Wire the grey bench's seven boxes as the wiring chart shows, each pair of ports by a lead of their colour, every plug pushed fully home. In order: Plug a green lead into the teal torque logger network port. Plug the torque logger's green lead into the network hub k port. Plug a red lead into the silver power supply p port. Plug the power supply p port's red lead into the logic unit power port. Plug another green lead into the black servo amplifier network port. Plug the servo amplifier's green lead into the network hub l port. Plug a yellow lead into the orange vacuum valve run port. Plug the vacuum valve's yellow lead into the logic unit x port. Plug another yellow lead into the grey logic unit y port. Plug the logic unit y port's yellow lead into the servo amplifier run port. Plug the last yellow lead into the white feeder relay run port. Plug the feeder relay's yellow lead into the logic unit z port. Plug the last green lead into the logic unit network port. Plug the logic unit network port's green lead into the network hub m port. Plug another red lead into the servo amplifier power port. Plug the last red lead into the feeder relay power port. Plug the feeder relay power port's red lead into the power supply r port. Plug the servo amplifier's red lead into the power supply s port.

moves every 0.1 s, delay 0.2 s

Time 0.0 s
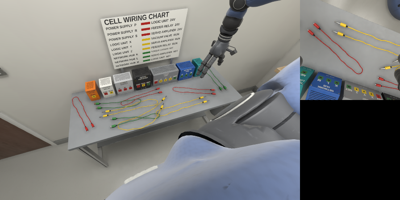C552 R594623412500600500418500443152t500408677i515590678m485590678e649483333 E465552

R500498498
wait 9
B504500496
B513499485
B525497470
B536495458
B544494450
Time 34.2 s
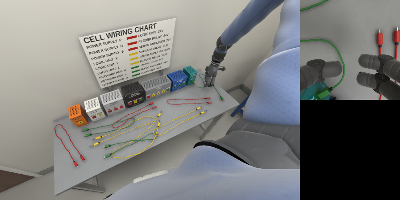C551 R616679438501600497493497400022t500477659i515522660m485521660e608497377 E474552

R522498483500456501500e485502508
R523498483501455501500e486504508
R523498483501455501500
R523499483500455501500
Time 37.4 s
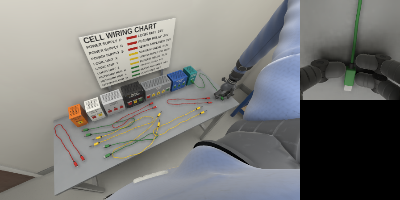C551 R648703421500600500599500516012t500483658i515517659m485518659e623516376 E474552

Rt500497500i500495500
Ri500495500
Ri500495500
Ri500496501
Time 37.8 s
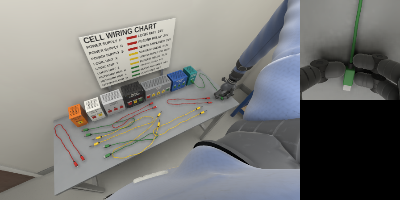C551 R648703421500600500599500516011t500481658i515512660m485516660e623516376 E474552

Ri500496501
Rt500501500i500501500m500501500
R499499498t500505498i500498499m500497499
R499495498t500510496i500494497m500493497e507505497
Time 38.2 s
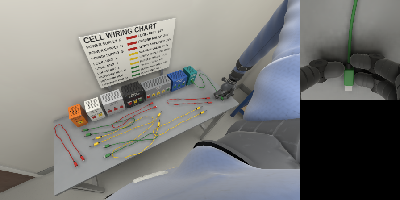C551 R648703421500600500599500516010t500480658i515509660m485517660e623516376 E474552

R499489498t500512494i500491495m500490496e513499491
R499481498e512493490
R499476498i500491496
R498474499t500508496i500493496m500493497
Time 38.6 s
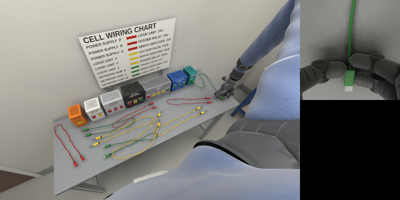C551 R647700421500600500599500516007t500483658i515509660m485516659e625514373 E474552

R499480499
R500490499i500493496
hold
R500499499
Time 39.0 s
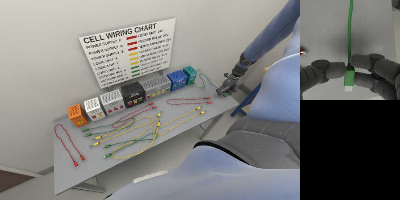C551 R647692421500600500599500516007t500483658i515509660m485516659e626506370 E474552

hold
hold
R489491498500506500500t500511494i500490495m500490496
R477485498500513499500t500513493i500489494m500489495
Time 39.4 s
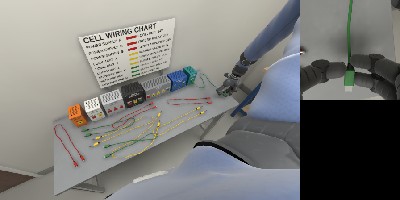C551 R647692421500600500599500516007t500483658i515509660m485516659e626506370 E474552

R467480499501519499500t500514492i500488493m500488494
R461478499501525499500t500516491i500486492m500487493
R458482499501532498500t500517490i500485491m500485492
R457487498500538498500t500518489i500484490m500484492
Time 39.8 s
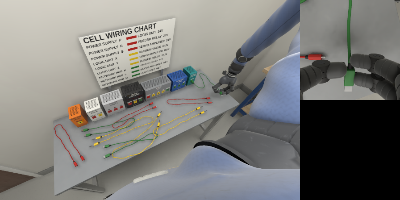C551 R636686421501600501600500493005t500484657i515509660m485515659e626501368 E474552

R459493498500540499500
R462497500500541499500e504513503
R464498499499541499500
R464498499499541499500
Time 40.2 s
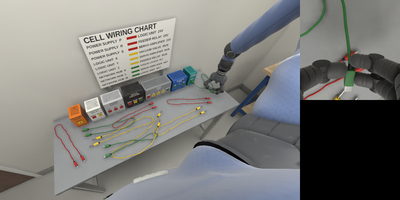C551 R618681421503600501579498439005t500485657i515509660m485515660e628498365 E474552

R464498498500541498500
R464498498499541498500
R464498499499541499500
R465498499499541499500
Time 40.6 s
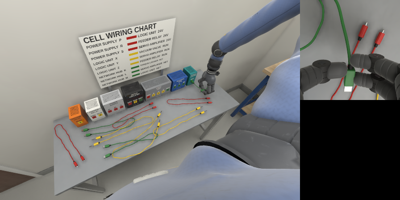C551 R602681421505600498527497404005t500485657i515509660m485515660e629503367 E474552

R465498499499541499500
R464499500499541499500
R460502499499541500500
R456505499499540500500
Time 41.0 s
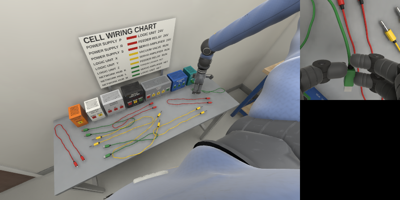C551 R587681421503600494464495407005t500485657i515509660m485515660e628510370 E474552

R456507499498537500500
R458508500498532500500e477511518
R468511504499521500500e470503519
R479514508500510501500e473507517
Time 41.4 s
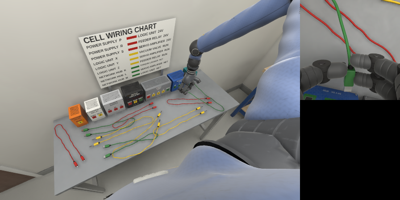C551 R568685421499600490418494443005t500485657i515509660m485515660e623517376 E474552

R488512509500504501500e485512511
R495509508e492511507
R498504504e496508504
Re498504502
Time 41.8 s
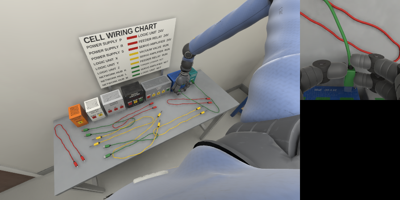C551 R560691425498599490410493456005t500485657i515509660m485515660e613519383 E474552

hold
R499498499501500500500
R500498499
hold
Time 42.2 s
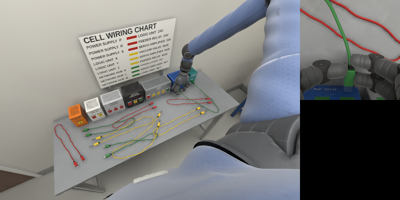C551 R559692426497599490411493456004t500485657i515509660m485515660e611520384 E474552

hold
hold
hold
R500498499
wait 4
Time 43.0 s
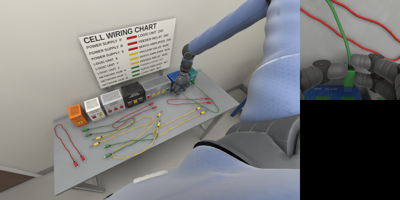C551 R559692426497600491411493456004t500485657i515509660m485515660e611520383 E474552

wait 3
R498498502501499501500
R496498506501498501500
R495499507501497501500
R494499506501497501500e490501505
R496498505501499501500e492501504
R497498504e492501504
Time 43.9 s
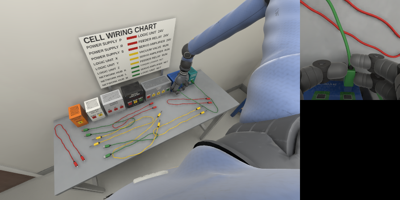C551 R558692429496600492412493453004t500485657i515509660m485515660e610521384 E474552

R498499503e492501504
R498499503e492501504
R498498502500500502500e495503503
R498497502499500503500
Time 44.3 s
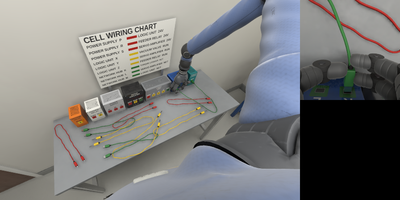C551 R557692431495600492412492452004t500485657i515509660m485515660e607519385 E474552

R498497502501500499500
R498498503503500495500
R497498503
hold
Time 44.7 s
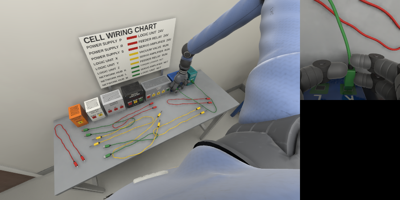C551 R556692432494600492413491452005t500485657i515509660m485515660e605519386 E474552

hold
R501498498
R502498493
R504498489
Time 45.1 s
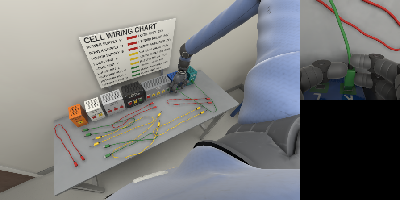C551 R556692433497600494412494452005t500485657i515509660m485515660e604518387 E474552

R505498487
R502497492
hold
hold
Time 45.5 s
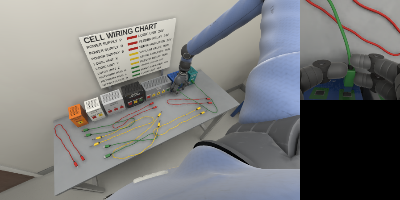C551 R558692429497600494412495452004t500485657i515509660m485515660e607517385 E474552

hold
R500498499
hold
hold
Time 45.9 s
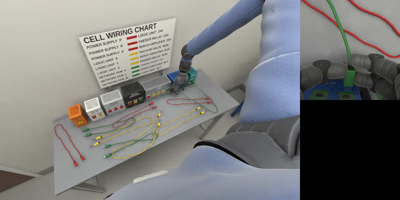C551 R558692428497600494412495452004t500485657i515509660m485515660e606517385 E474552

hold
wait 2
R498497501500500499500
R497496503500500498500
R497496504
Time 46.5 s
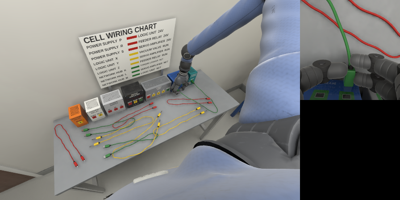C551 R558692428497600494412495452004t500485657i515509660m485515660e607517385 E474552

R497497503
R498498503
R498499503
R498499502499500502500
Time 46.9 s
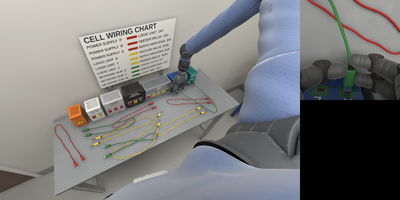C551 R557692430499600494412496452004t500485657i515509660m485515660e604517386 E474552

R498498502499500503500
R498497503501500499500
R498498503502500496500
R497498504502500496500
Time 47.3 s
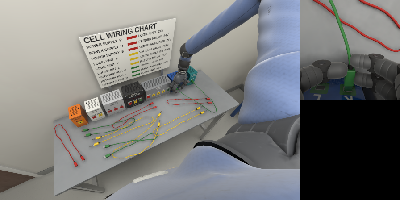C551 R557692432497600492412494452004t500485657i515509660m485515660e604518386 E474552

hold
hold
hold
hold
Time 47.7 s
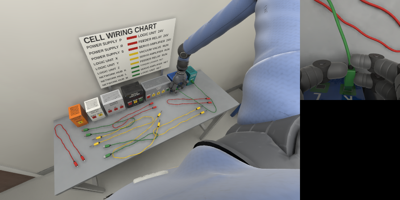C551 R557692432501600494412498452005t500485657i515509660m485515660e601517388 E474552

hold
hold
R500497499
R502497494
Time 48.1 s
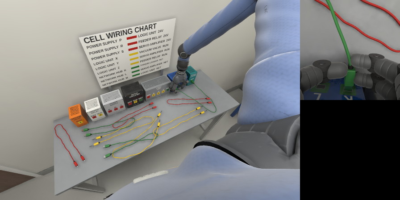C551 R556692432501600494412498452005t500485657i515509660m485515660e601517388 E474552

R504498490
R505498488
R503498491
R501498496
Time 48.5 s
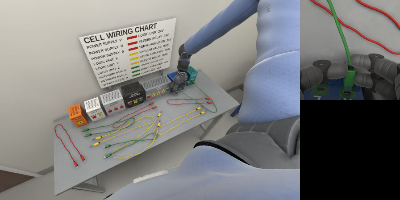C551 R558692430501600495412499452004t500485657i515509660m485515660e603517387 E474552

hold
hold
hold
hold
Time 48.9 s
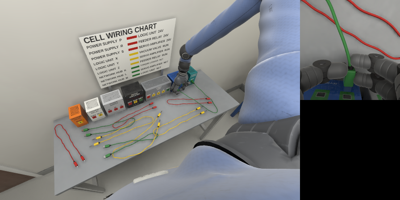C551 R558692428501600495412499452004t500485657i515509660m485515660e604516386 E474552

hold
hold
hold
hold
R499499500499499503500
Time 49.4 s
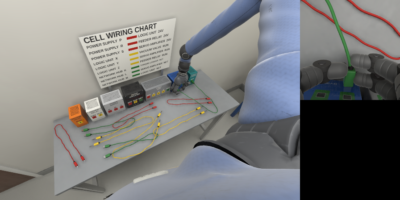C551 R558692428502600495412499452004t500486657i515509660m485515660e604516386 E474552

R498499502499498506500
R499500503499498507500
R498500502499499507500
R497499502499499505500
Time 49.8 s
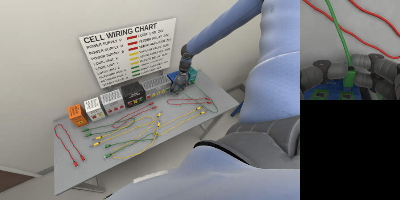C551 R558692429497600494413494451004t500486657i515509660m485515660e607517385 E474552

R497498503
R497498503
R497499503
R498499503500500502500
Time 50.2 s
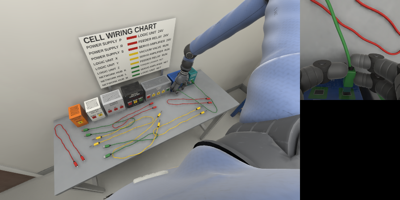C551 R557693430491599492415488449004t500486657i515509660m485515660e609519384 E474552

R498498503499500503500
R498497503500500499500
R498497503502500495500
R497497503502501496500
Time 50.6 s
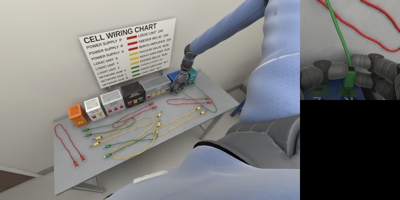C551 R556693432488599491415485449004t500486656i515509660m485515660e610520385 E474552

hold
hold
hold
R498498504501500499500
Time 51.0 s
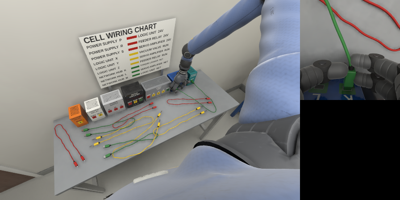C551 R556692432493599493414490450004t500486656i515509660m485515660e607519386 E474552

R496497507
R495497509e484500507
R495497510
R495496509
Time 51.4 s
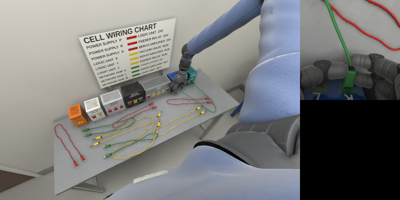C551 R556692433493600493414491449004t500486657i515509660m485515660e606519386 E474552

hold
hold
R499497501
R500498498500500499500
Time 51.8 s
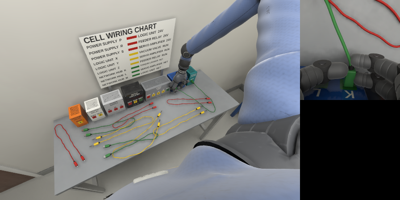C551 R555692435493600493414491449004t500486657i515509661m485515660e603518387 E474552

R500499498t500512494i500489493m500488494
Rt500502499i500500497m500496498
Rt500496502i500508499m500502500
Rt500495502i500508499m500503500
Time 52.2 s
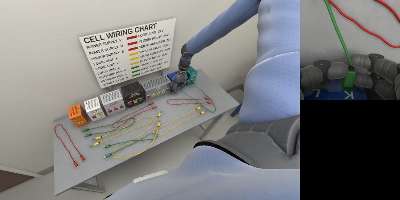C551 R555693434494600494414491449004t500486657i515509661m485515660e603518387 E474552

Rt500495502i500507499
Ri500503500m500502500
Rt500499500m500501500
R500497498
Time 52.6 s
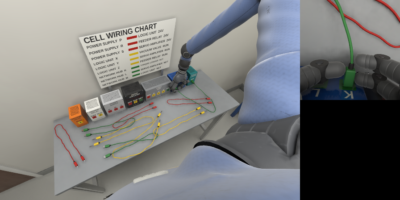C551 R555693434494600493414491449014t500481659i515518660m485518660e603518387 E474552

R501494497t500501500m500499500
R501490496
R501485493501501500500
R502479488501503499500
